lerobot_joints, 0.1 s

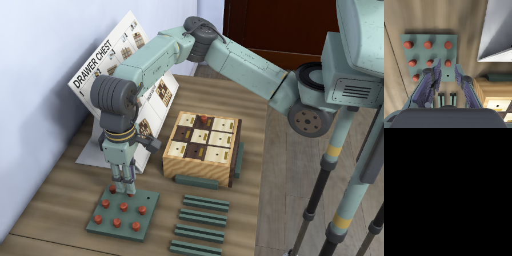R joints 18 110 -82 96 -69 96 -99, 647 275 69, 0 0 -100, 0 -100 0, 29. Torso joints 579. Base. Camera 383 802 720, 16 -74 -65, -98 -21 0
{"j1.pos": 18.3, "j2.pos": 110.3, "j3.pos": -81.5, "j4.pos": 96.5, "j5.pos": -69.0, "j6.pos": 95.5, "j7.pos": -99.4, "grip.pos": 24, "t1.pos": 579.2, "forward.pos": 0.0, "left.pos": 0.0, "turn_left.pos": 0.0}

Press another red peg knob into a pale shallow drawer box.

{"j1.pos": 18.4, "j2.pos": 110.3, "j3.pos": -81.5, "j4.pos": 96.5, "j5.pos": -69.1, "j6.pos": 95.5, "j7.pos": -99.5, "grip.pos": 24, "t1.pos": 579.2, "forward.pos": 0.0, "left.pos": -0.1, "turn_left.pos": 0.0}
